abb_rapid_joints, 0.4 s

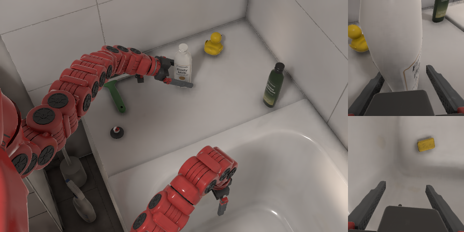R joints 22 17 -33 11 -39 -37 22, 600 24 50, 0 0 -100, 0 -100 0, 80. L joints 32 27 9 -7 77 -17 -113, 734 497 45, 81 -18 -55, -22 -98 0, 80. Torso joints 473. Camera 277 -412 1322, 22 50 -84, 91 -42 -1
T_ROB_R: MoveAbsJ [22.0,16.6,-32.6,11.0,-38.5,-36.6,21.8], vmax, fine, tool0;
T_ROB_R: g_MoveTo 80.0;
T_ROB_L: MoveAbsJ [31.6,27.2,9.0,-7.2,76.9,-17.1,-113.3], vmax, fine, tool0;
T_ROB_L: g_MoveTo 80.0;
Set_torso [472.7];

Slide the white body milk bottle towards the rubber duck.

T_ROB_L: MoveAbsJ [28.3,32.5,19.0,-14.3,71.7,-18.1,-132.6], vmax, fine, tool0;
Set_torso [473.7];
